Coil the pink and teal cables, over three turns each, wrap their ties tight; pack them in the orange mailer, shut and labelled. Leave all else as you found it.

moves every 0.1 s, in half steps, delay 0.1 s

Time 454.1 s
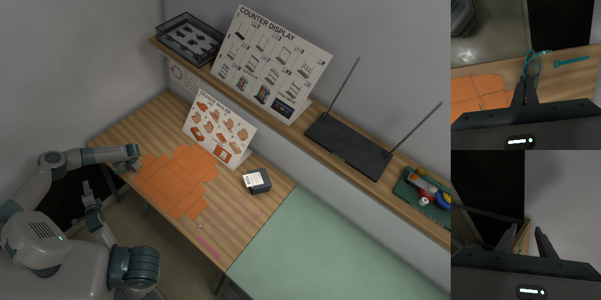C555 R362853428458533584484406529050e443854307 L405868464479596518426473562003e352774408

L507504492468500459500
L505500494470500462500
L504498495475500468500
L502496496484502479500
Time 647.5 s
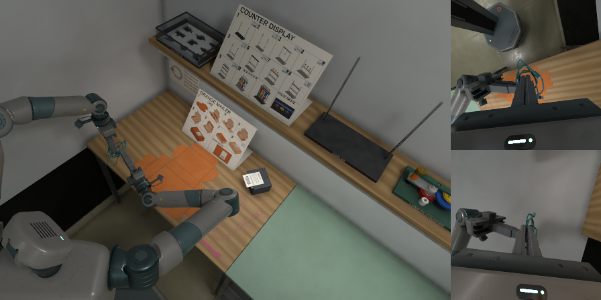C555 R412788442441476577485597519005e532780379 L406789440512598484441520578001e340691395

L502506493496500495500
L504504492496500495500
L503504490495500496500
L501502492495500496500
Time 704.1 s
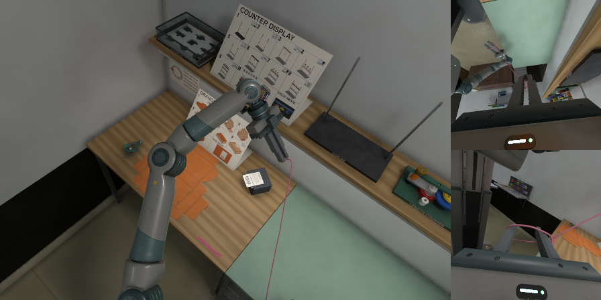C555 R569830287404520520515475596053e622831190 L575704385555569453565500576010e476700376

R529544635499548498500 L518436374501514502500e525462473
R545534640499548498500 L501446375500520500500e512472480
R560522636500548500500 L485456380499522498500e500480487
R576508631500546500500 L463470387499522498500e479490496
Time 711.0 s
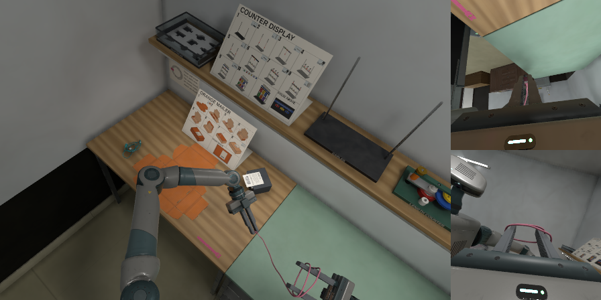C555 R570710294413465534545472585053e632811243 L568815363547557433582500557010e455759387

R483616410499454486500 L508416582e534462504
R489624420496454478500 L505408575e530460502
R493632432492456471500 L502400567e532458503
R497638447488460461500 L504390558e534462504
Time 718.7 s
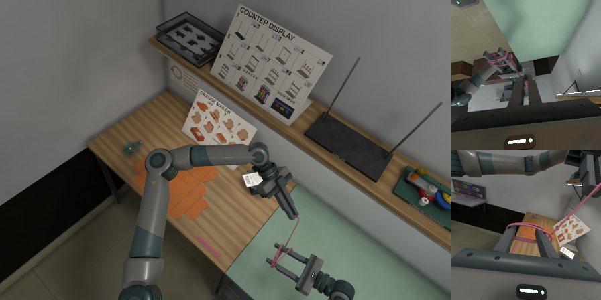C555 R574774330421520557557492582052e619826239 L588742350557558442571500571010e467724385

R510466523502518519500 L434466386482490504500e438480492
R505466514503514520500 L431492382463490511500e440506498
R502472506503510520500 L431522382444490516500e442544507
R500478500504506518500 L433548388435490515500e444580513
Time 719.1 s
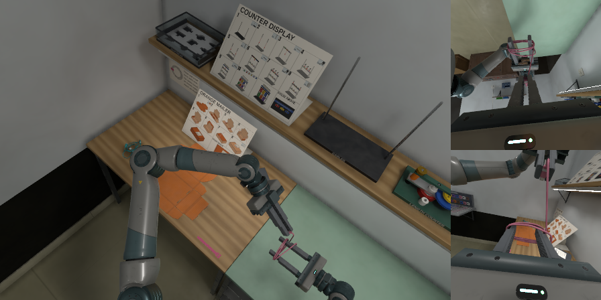C555 R576767334426512566566495575052e617828241 L578736331560557443565507575010e456718384

R499484498504504515500 L440570400433490512500e449620517
R498488497504502512500 L448586417435490510500e450632514
R498492497503500510500 L458598434442490504500e457632506
R500494497502500509500 L470606455458490495500
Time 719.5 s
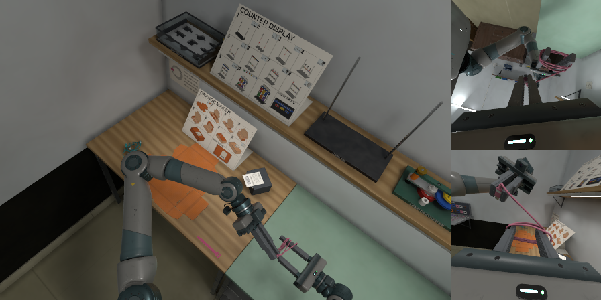C555 R575764334427504568568498573052e613830241 L568747315560538430557541571010e447733386

R503496498503500508500 L482606474478488482500
R503496498 L497594490494486467500
R503496498504500505500 L508576501504486456500
R502496499504498505500 L519562508509488453500
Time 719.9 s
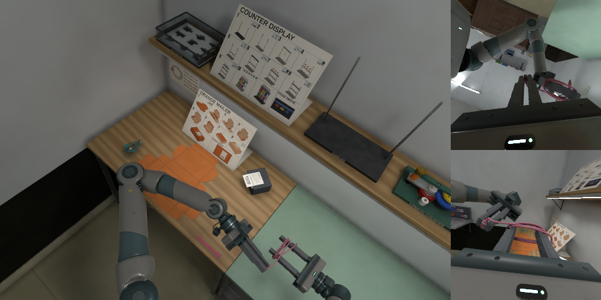C555 R575764334426500568568500574052e611832240 L564764310568519429556549567010e438754385

R502496499e485506507 L524552514512490453500e493632472
R500496497504496505500 L530544522516492459500e502624470
R499494496502496503500 L533538530520494464500e515608471
R499496496502496503500 L535528536527498469500e524590476
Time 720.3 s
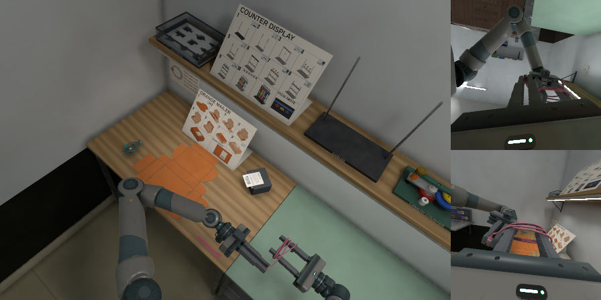C555 R575763334426497567567500574052e609833241 L568773313575503434562529573010e436776381

R502496496501496502500 L534520534526500475500e528562483
L523510523519500485500e519532492
Le510512497
L503502500
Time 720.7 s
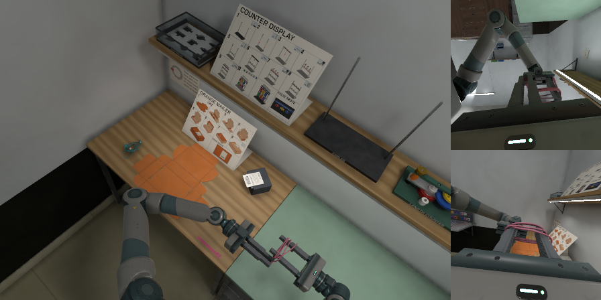C555 R576763334424496565565500576052e608833241 L574777319576499435565508576010e440788378

R496496495
hold
hold
L500496497500500500500
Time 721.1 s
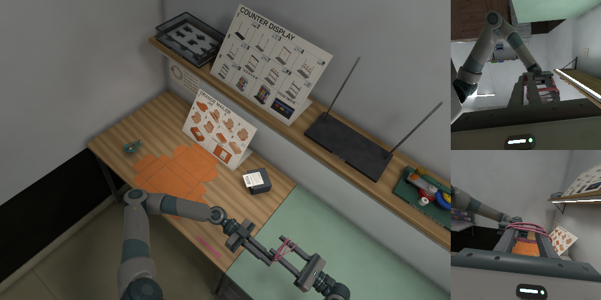C555 R575763334424496565565499576052e608833241 L574777320576500435565507576010e440789377

hold
hold
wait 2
R502500496495500496500 L500502497500500500510
R504500495492500493500 L496502501
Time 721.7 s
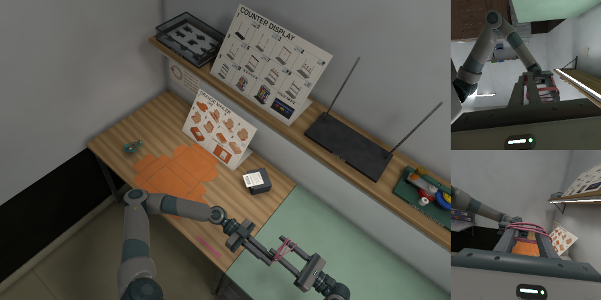C555 R575763334424495565565500576052e608833241 L574776320576499435565507576010e440789377

R504500495 L468502520501500502500
L437502546501498504540
L422500563500492513500e406458487
L432494566497484522500e409428494
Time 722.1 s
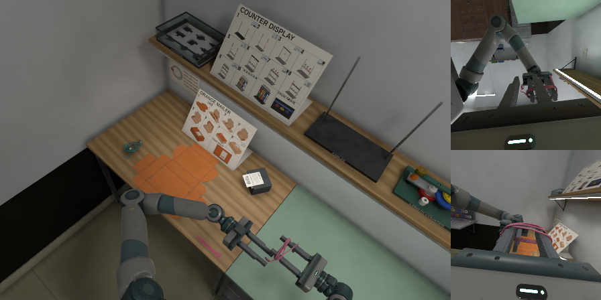C555 R576764333424500565565501576052e611831241 L570777323576500435564507576051e435789376

L458478550496478534500e435406508
L483466534497476538500e464400515
L498456520496474541500e485400519
L502452516496474541500e498406520
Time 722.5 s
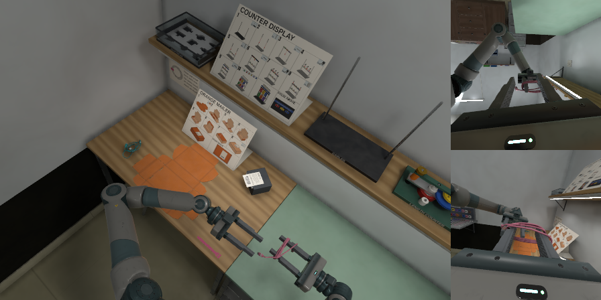C555 R575763334424500565565500576052e611831241 L561775333582513444553519582060e422775376

L499446516496472541500e509410518
R499498496 L499440516495472542500e516416521
L499436516495472542500e532420521
L500436513494468548539e552422525
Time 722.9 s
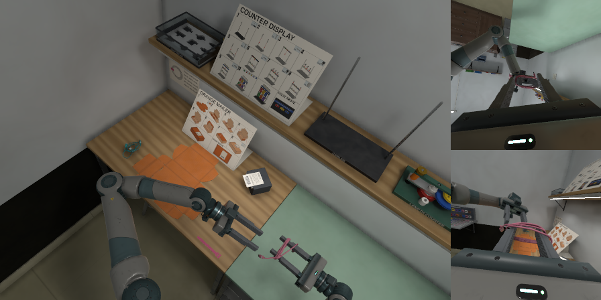C555 R576764333424500565565500576052e611831241 L561766336584532457534531589060e422759379

L500442510494462558500e585420530
L503444508493456566500e613404534
L523450500493450572500
L544456488492448577500
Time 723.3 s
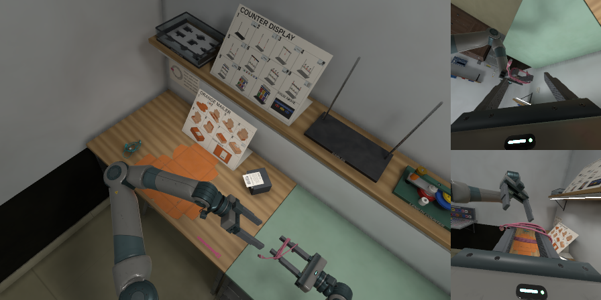C555 R576763333424500565565500576052e611831241 L561756339577557473503540592099e434744384

L563472476493446582500
L572482469492444585500
L577496463494444586500
L578510457494444586500e727386414
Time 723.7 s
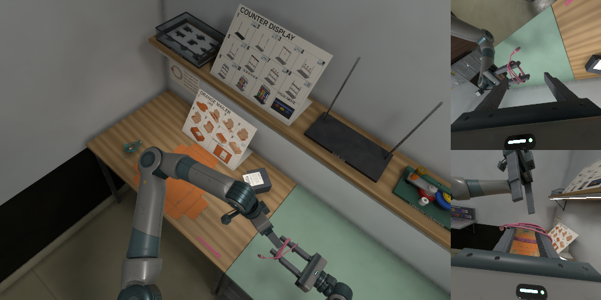C555 R576764333424500565565501576052e611831241 L570750337548587489457534583099e469719384

L568522457498452575500e698414406
L550536463507468555500e648448420
L529544475512486531500
L510548487
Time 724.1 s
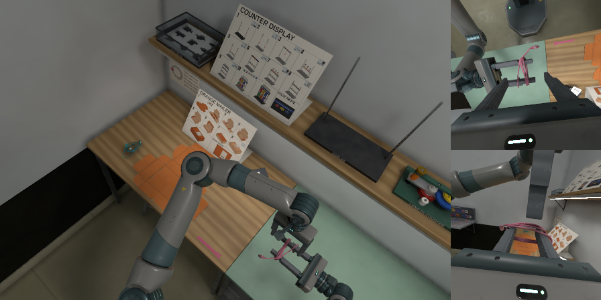C555 R576764333424500565565501576052e611831241 L583754330506600496425507565099e504702369

L500546497
L496540501
L497530502500500500475
L496516501500500500500
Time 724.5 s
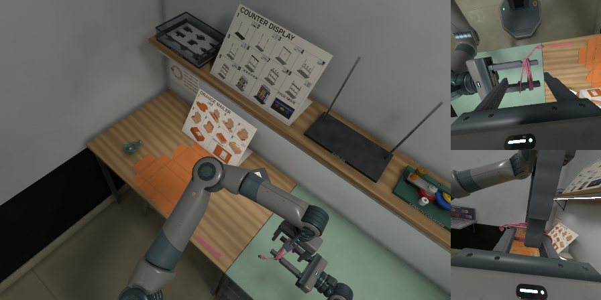C555 R576763333424500565565500576052e611831241 L584762328500600500424500564099e510704367

R499498498 L496506501500500500468
R499498498 L491500502
L490498503500500500480
L491498505
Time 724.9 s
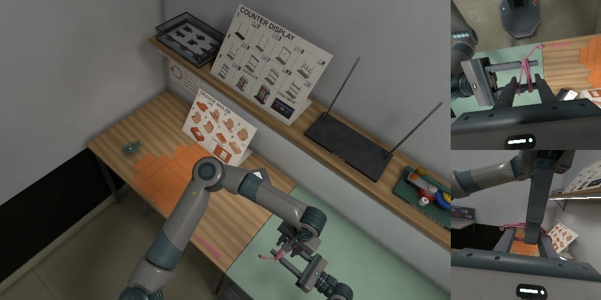C555 R576763333424500565565500576052e611831241 L584764329500600500424500564050e509706368

L492498503500500500492
hold
L498498497491500489497
L502498493473500465500
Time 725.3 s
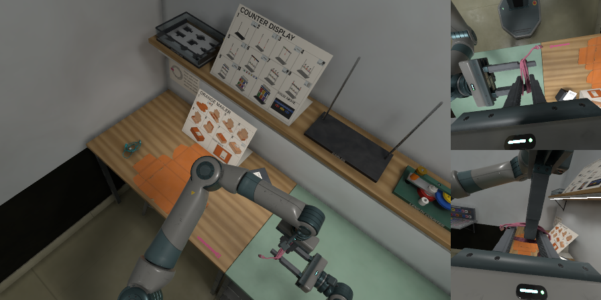C555 R576764333424500565565500576052e611831241 L583764330500600500424500564022e508706369

L505496494454500444497
L504494495442500429500e351622588
L502492496437500425497
L502488493435500424500
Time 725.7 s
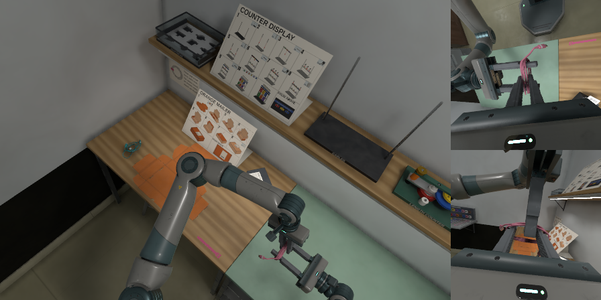C555 R576763333424500565565500576052e611831241 L584764329525594479428533561016e493717380

L505486491438500424497
L507486492443500430500
L504488495452500441495
L502492496463500455490e438608495
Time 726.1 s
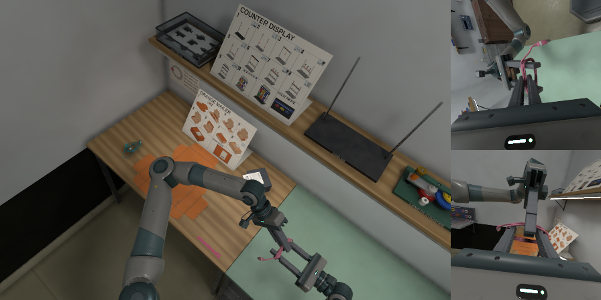C555 R576764334424500565565500576052e611831241 L585762328560562449453579540010e468745388

L502494499475500471500e462570494
L500496497488500484500
L500496497
hold
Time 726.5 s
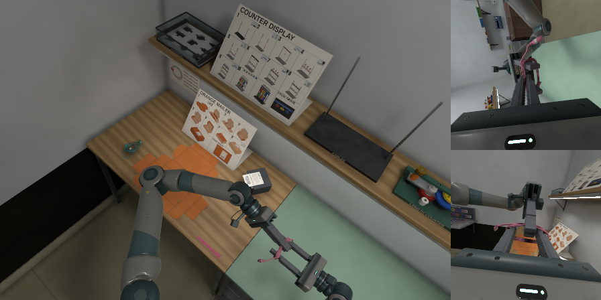C555 R576764334424500565565501576052e611831241 L585761328570538440471592525006e459759388

hold
R502498499502500499490
R503500500502500499490
R503502500500500500493
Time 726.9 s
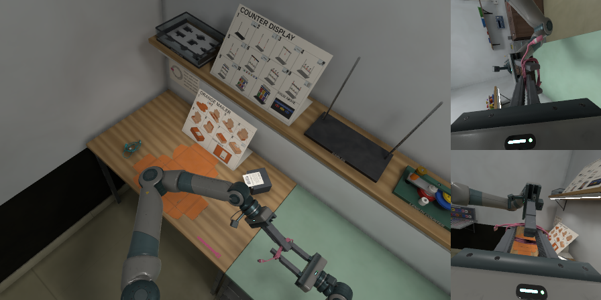C555 R576764334424500565565500576042e611831241 L585761328571537440472593524006e459760387

R503504500
R503502500
R503502500
hold
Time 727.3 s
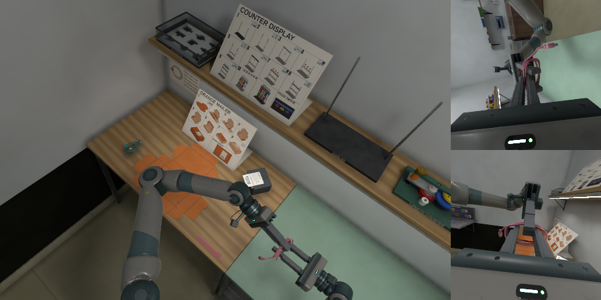C555 R577764334424500565565500576035e611831241 L585761328571538440471593524006e459760388

hold
hold
R500506497
R500512497
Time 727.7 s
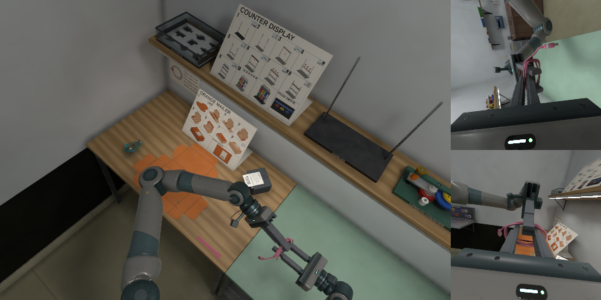C555 R577764335424500565565500576035e611831241 L585761328571538440471593525006e459760388

R500516497
R500516497
R502514499
R502512499500500500497
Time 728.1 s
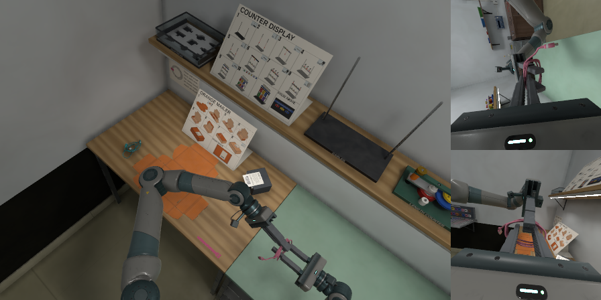C555 R577767334424500565565500576035e611832240 L586762328571538440471593524006e459760388

hold
hold
R502500499498500501503
R502494499
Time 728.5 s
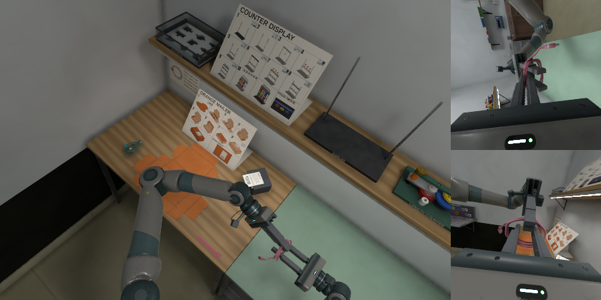C555 R577768335423500564564499577031e610833240 L586762328571538440471592524006e459760388

R503490498
R503488498
R502490496
R500492497
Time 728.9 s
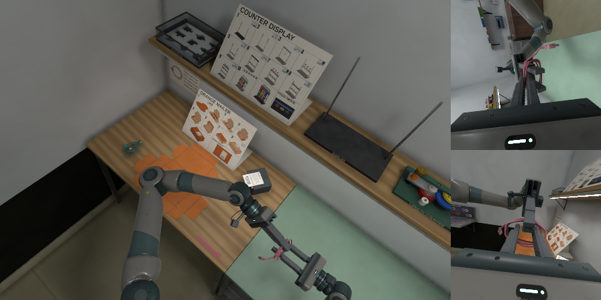C555 R577767335423500564564500577034e611832240 L586762328571538440471593524006e459760388

hold
hold
hold
R499494496
R498492494
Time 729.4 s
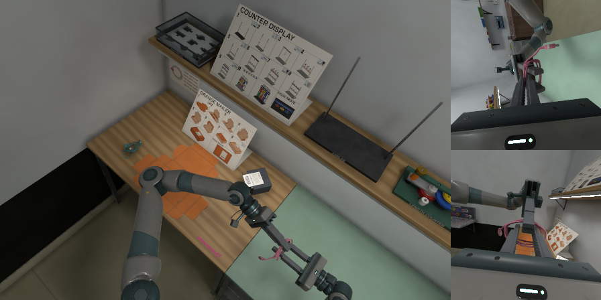C555 R577766335423500564564500577034e611832241 L585761328571538440471593525006e459760388

R501492489
R506494488
R512496486
R513498487
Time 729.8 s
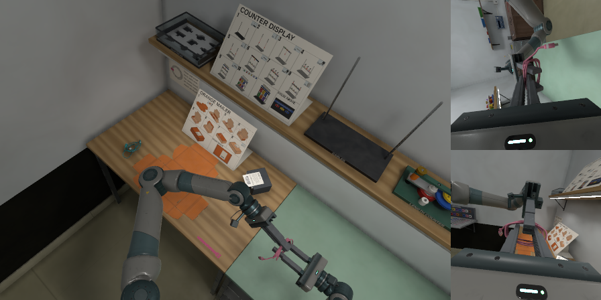C555 R577765334423500564564500577034e612831240 L585761328571538440471593525006e459760388

R515498486
R513498487
R511498489
hold
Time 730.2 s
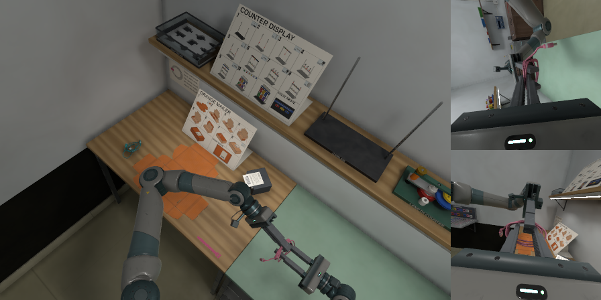C555 R579765332423500564564500577034e613831239 L586761327571538440471593524006e459760388

hold
L494496502500498500500
hold
hold
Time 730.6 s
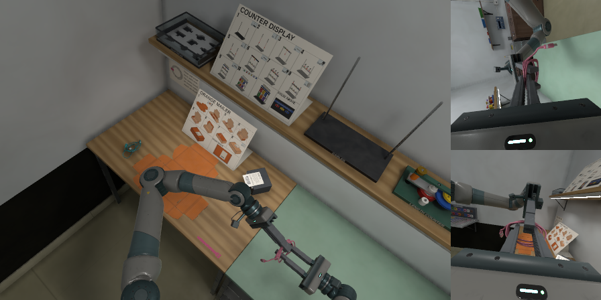C555 R579765332423500564564500577034e613831239 L586762327571537440471593524006e460760388

hold
R504500499
R504500502e492502506
R504498505
R505496506
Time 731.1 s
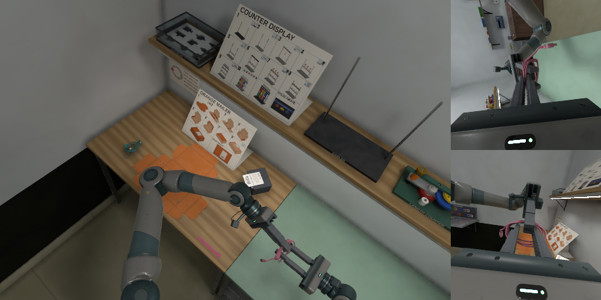C555 R579765332423500564564500577034e613831239 L586762328571538440471593524006e459760388

R507496502 L496496498
R509496498
hold
R508496497
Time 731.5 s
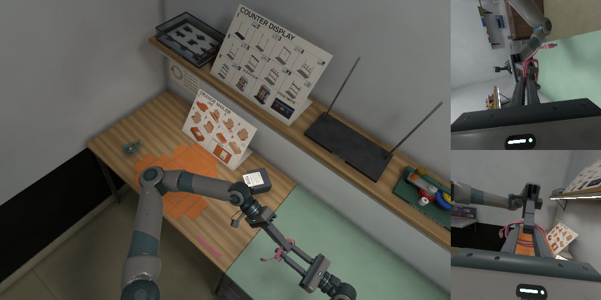C555 R579764333423500564564500577034e613831240 L586761328571538440471593524006e459760388

hold
hold
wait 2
R511498494
R514498492
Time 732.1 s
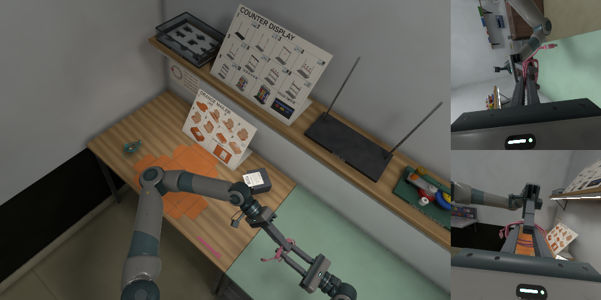C555 R579764332423500564564500577034e613831240 L586761328571538440471593524006e459760388

R517498489
R500498497500500500500 L500498497
R500498503500502500500
hold
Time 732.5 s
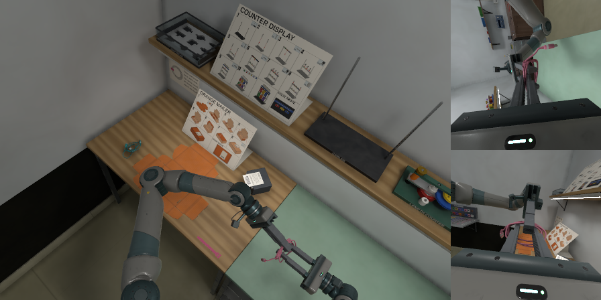C555 R580764332422500563563500578034e614830240 L586761328571537440471593524006e460760388

hold
R500498497
hold
hold
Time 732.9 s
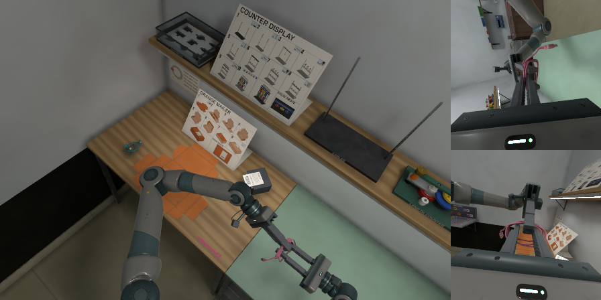C555 R579764332423501564564500577034e614830240 L586761328571538440471593524006e460760388

R501498502501502502500
R498498504
R496498505
R494498505
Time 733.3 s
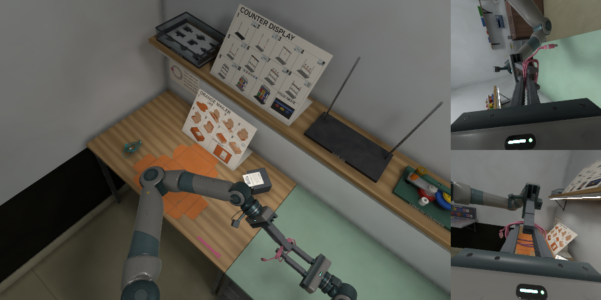C555 R579764333423500564564500577034e613831240 L586761328571538440471593524006e460760388

R494498502
hold
hold
hold
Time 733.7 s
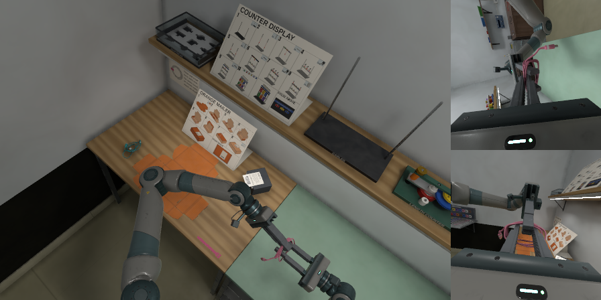C555 R579764334423500564564500577034e613831241 L586761328571538440471593524006e459760388

R499498498
R501498502
R502498503
hold
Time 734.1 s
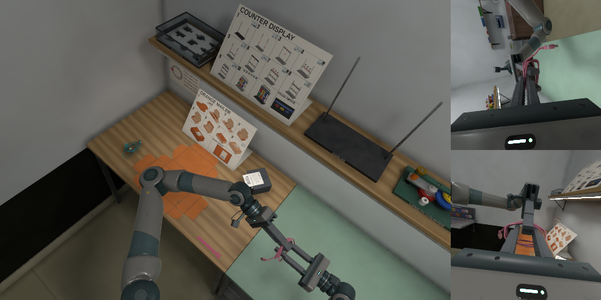C555 R579764334423500564564500577034e612831241 L586761328571538440471593524006e459760388

hold
hold
R499498496 L499498496500500500500
hold
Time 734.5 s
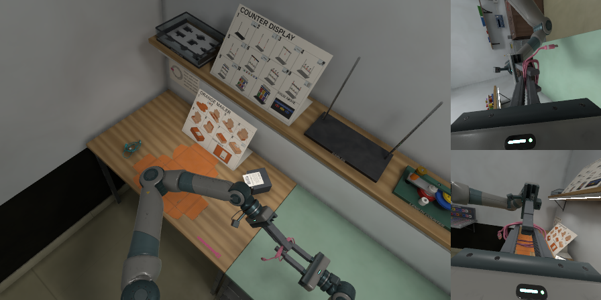C555 R579764334423500564564500577034e613830241 L586761328571538441471593524006e459760388

hold
hold
hold
hold
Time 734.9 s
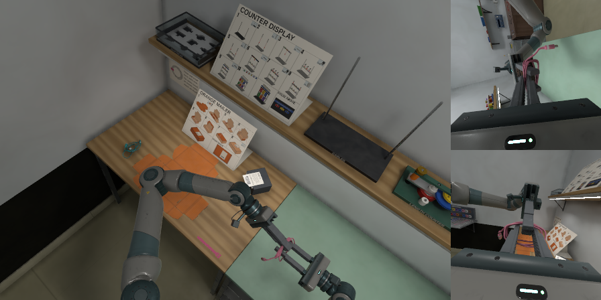C555 R579764334423500564564500577034e613831241 L586761328571538441471593524006e459760388

R502500499
R503500500
hold
R501500502
hold
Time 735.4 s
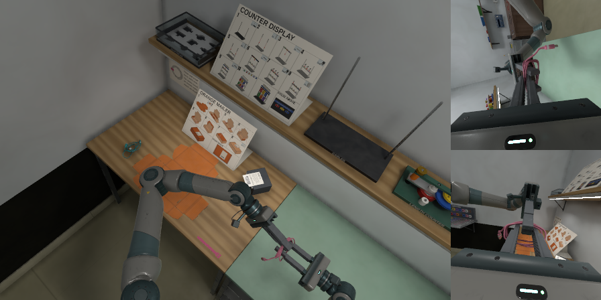C555 R579764334423500564564500577034e613830241 L587761328571538441471593524006e460760388

hold
hold
R500502497
R500504497
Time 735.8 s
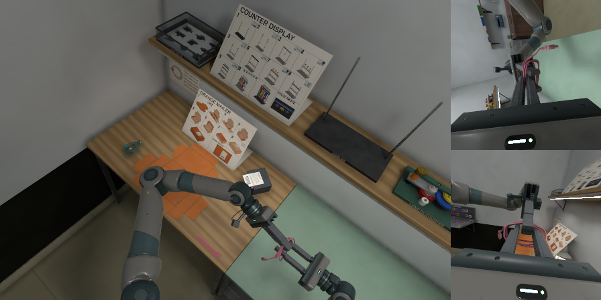C555 R579764334423500564564500577034e613830241 L587762328571538441471593524006e460760388

R499504498
hold
hold
hold
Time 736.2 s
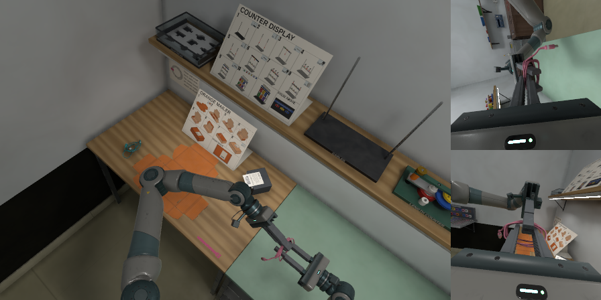C555 R579765334423500564564500577034e612831241 L587762328571538441471593524006e460760388

R502504499
R500506500
R500506500
hold
R502502499
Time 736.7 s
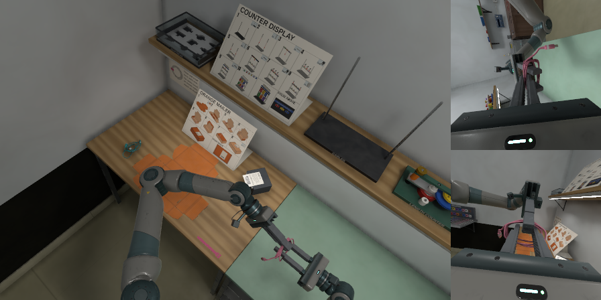C555 R579766335423499564564499577034e612831240 L587762328571538441471593524006e460760388

hold
hold
R499496496
R499492493497500500507
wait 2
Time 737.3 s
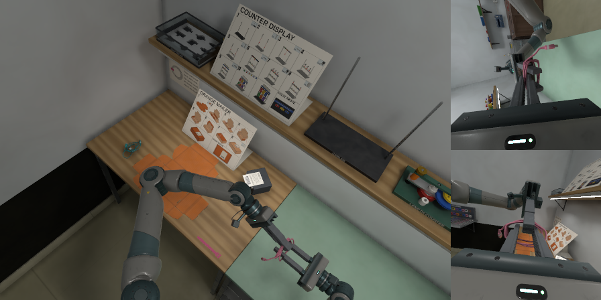C555 R578765334423500564564500577040e612831240 L587762328571538441471593524006e460760388

hold
hold
R502498499500502500500
hold
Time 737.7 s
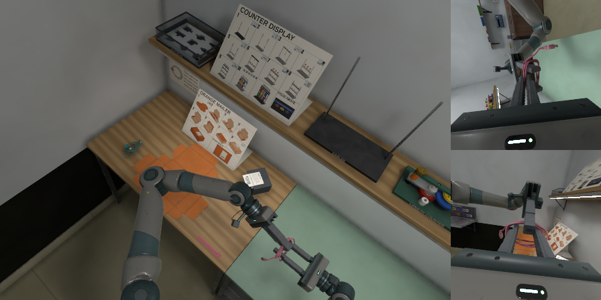C555 R578765334423500564564500577040e613831240 L587762328571538441471593524006e460760388

hold
hold
R503502500
R503506500
